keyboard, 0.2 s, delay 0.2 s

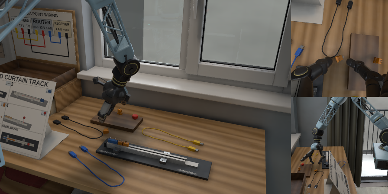R -162 574 1053, -35 92 20, 34 -8 94, 35, tips 0 -30 176, 30 125 157, 0 28 178, -30 123 159. Camera 666, 1 42 91, 100 -1 0

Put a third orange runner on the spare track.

> f5 w2 q17 j2 x2 ring 0 1 -1
